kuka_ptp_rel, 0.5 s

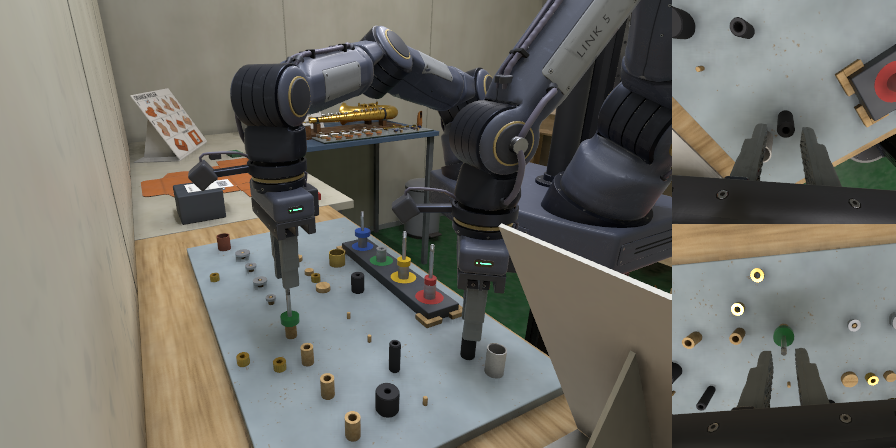R joints -25 83 21 25 -39 85 37, 615 106 914, 0 0 -100, 0 -100 0, 20. L joints -1 33 -9 111 -25 36 -27, 430 253 871, 0 -1 -100, -64 -77 1, 31. Torso joints 529. Base. Camera 756 577 1174, -39 -85 -37, -90 43 -3

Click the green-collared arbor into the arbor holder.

R: PTP_REL {A1 0.83, A2 1.15, A3 -0.47, A4 1.59, A5 -0.06, A6 -2.65, A7 0.46}
